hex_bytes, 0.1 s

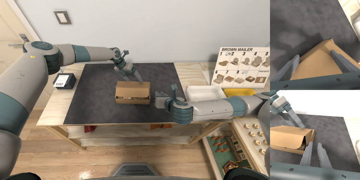R 141 553 405, -13 61 78, 99 12 7, 18. L -4 631 580, 47 88 -1, 80 -43 -42, 110. Base. Head -1 52. Camera 718, 0 79 62, 100 0 0

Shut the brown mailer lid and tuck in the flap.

8247017F283277881DDC580080080080080080024E800800800800800
